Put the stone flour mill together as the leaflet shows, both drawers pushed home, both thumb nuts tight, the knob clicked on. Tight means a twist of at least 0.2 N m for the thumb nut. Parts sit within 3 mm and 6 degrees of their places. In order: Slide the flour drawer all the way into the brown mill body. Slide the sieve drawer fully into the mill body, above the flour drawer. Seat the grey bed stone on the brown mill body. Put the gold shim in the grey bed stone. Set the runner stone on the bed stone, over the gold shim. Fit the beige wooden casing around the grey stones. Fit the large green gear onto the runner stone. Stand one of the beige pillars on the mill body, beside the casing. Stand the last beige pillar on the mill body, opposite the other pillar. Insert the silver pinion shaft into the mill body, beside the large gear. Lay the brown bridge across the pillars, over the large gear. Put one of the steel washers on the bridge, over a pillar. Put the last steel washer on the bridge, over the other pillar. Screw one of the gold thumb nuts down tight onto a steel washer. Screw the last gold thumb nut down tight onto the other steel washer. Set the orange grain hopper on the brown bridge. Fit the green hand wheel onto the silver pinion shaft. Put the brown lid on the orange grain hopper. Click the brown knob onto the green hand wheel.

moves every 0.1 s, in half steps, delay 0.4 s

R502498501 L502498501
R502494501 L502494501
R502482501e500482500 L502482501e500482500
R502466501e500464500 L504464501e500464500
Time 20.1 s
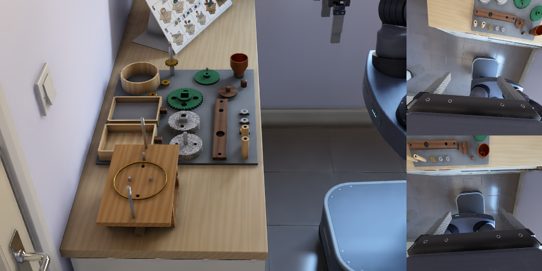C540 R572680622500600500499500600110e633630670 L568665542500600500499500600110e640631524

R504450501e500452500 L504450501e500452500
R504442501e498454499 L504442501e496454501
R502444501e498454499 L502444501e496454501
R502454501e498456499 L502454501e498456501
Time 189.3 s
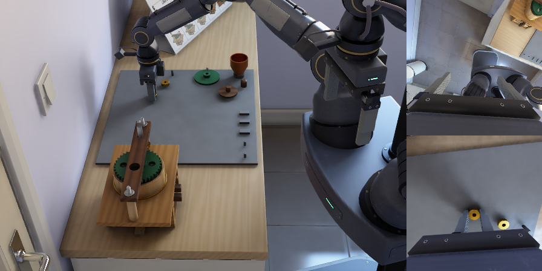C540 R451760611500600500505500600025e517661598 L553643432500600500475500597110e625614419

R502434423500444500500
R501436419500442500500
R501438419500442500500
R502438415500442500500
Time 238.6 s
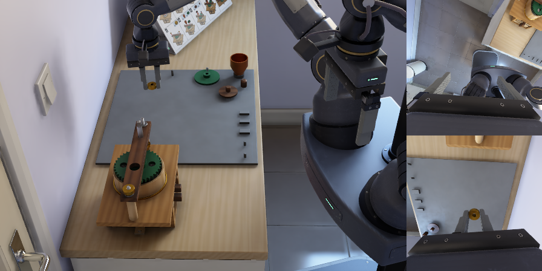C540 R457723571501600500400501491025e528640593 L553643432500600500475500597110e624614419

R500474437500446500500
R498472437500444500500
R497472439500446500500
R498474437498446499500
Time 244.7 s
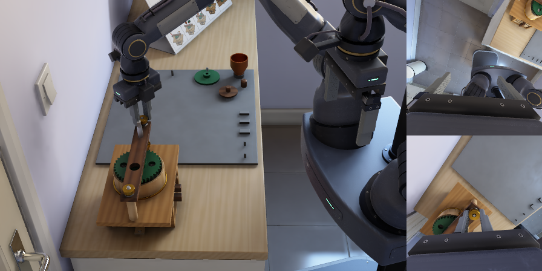C540 R454719528501600501571499570025e518632563 L553644431500600500475500597110e624614419

R500500500499602502500
R500500500499570502500
hold
hold
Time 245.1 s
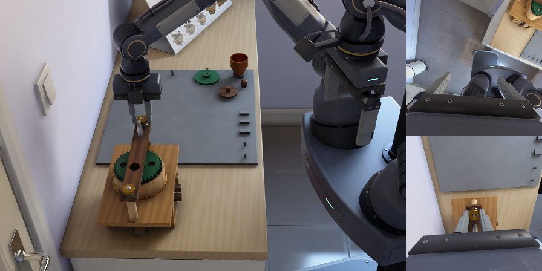C540 R454719528500600501599500488025e520629557 L553643431500600500475500597110e624614419

hold
R502498501500500500500
hold
hold
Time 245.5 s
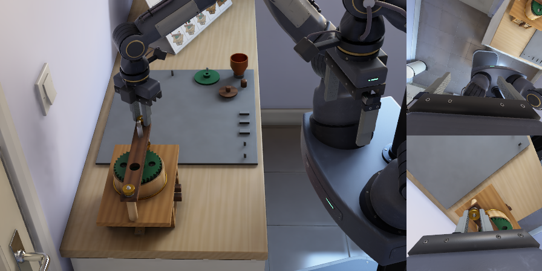C540 R454719528501600501581500442025e520629555 L553644431500600500475500597110e625614419

hold
R502498501500500500510
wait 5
R502500501499482502500
R502500501499440502500
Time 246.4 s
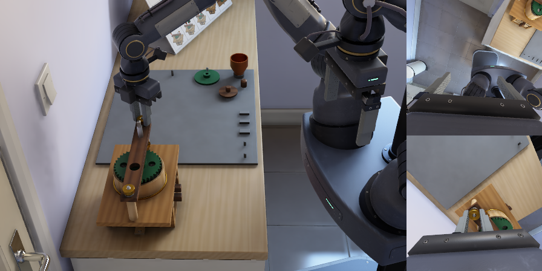C540 R454719528501600501581500441025e520629555 L553643431500600500475500597110e625614419

R502500501500404500500
R502500501501390498500
R500500500501386498500
R502498501500386500500e493514525
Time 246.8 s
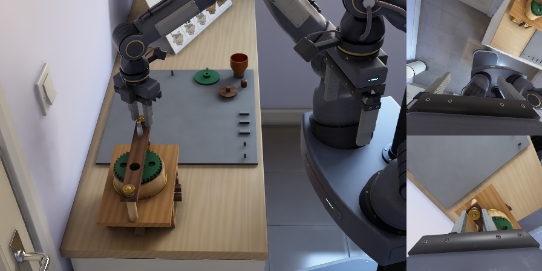C540 R454719528501600501583500445035e520629555 L553643431500600500475500597110e625614419

R502498501500384500500
R504498501500384500500
R502498501501386498500
R502500501501388498500
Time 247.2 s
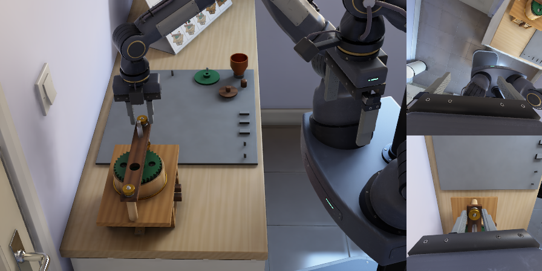C540 R454719528500600501600500503035e519630559 L553643431500600500475500597110e625614419

R502500501499388498500e489518524
R502500501499386498500
R502498501501386498500
R502498499500386500500
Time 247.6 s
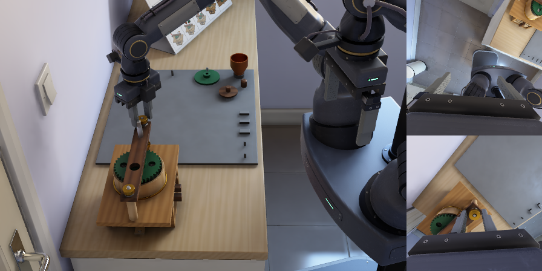C540 R454719528500600501558499582035e518632563 L553643431500600500475500597110e625614419

R502498501500388500500
R502498501501384498500e491520522
R502498501501386498500
R502500501501386498500
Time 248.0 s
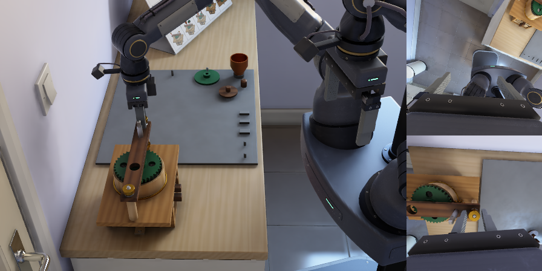C540 R454719528500600501492499600035e516636568 L553643431500600500475500597110e625614419

R502500501500386500500
R502498501500386500500
R502498499499384498500e490524518
R502500501501384498500
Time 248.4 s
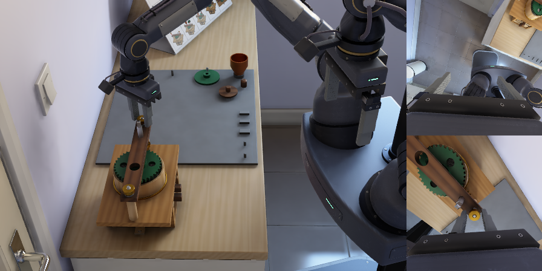C540 R454719528500600501417500555035e515639572 L553643431500600500475500597110e625614419

R502500501501386498500
R502498501500388500500
R502498499499384498500e492522514
R502498501501384498500
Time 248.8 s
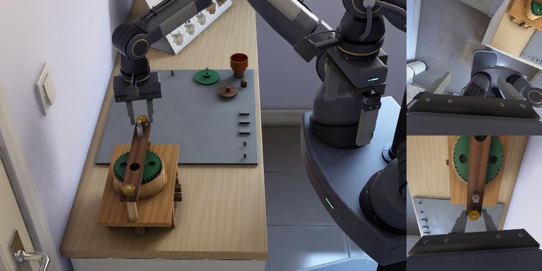C540 R454719528500600501401500488035e514642575 L553643431500600500475500597110e625614419

R502498501500402500500
R502498501500444500500
R502498501500480500500
R502498499
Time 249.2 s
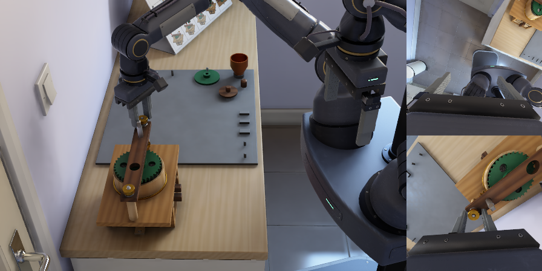C540 R454719528500600501448501415035e512646578 L553643431500600500475500597110e625614419

R502498499500500500466
hold
hold
hold
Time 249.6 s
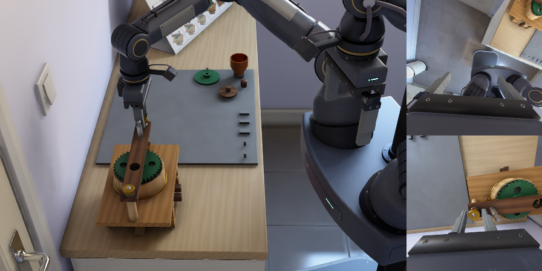C540 R454719528500600502490502400035e511648579 L553643431500600500475500597110e625614419

hold
hold
R502500499499516502500
R502500499499558502500e502496499
R502500499499596502500
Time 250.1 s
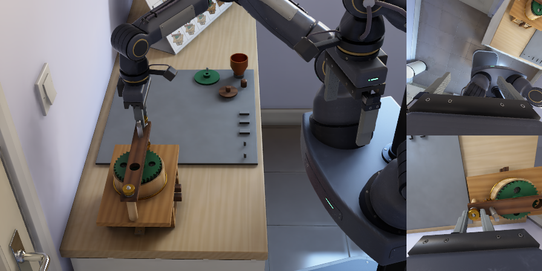C540 R454719528500600502491502400025e511648579 L553643431500600500475500597110e625614419

R502500499499614502500
R502500499499616502500
R502500499499616502500e506484487
R501500498499614502500
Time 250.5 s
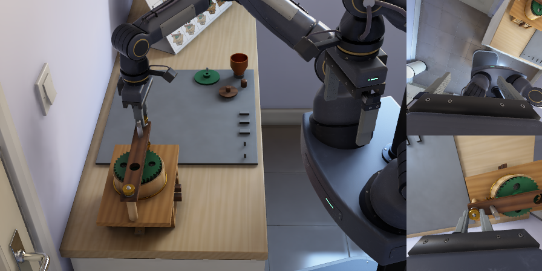C540 R454719528500600502475502403025e512648579 L553643432500600500475500597110e625614419

R501500498499614502500
R501500498499614502500
R501500498501616502500e507484485
R501500498501614502500
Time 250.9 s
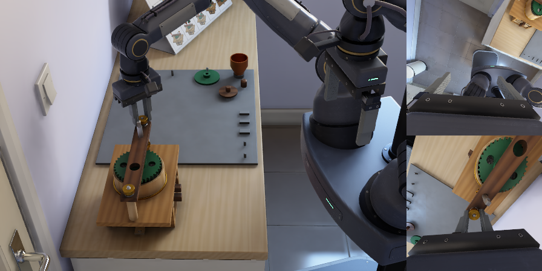C540 R454719529500600501413501451025e513644576 L553643432500600500475500597110e625614419

R501500498501614504500
R501500498501612504500
R499500498501612504500
R499500498499614502500e505488485
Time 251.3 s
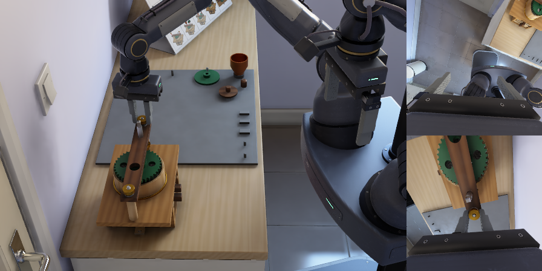C540 R454719529501600501404501528025e514640573 L553643432500600500475500597110e624614419

R499500498499616502500
R499500498501614504500
R498500499501614504500
R498500499501614502500
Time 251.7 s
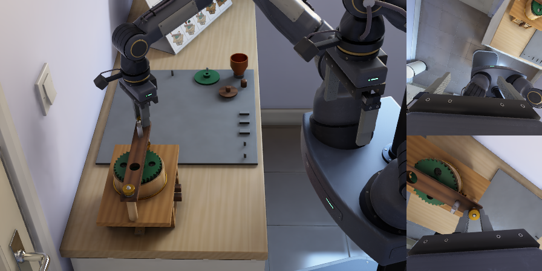C540 R454719528501600501454499589025e516637569 L553643432500600500475500597110e624614419

R500500500501614502500e505490483
R500500500501612502500
R500500500501614502500
R500500500501614502500
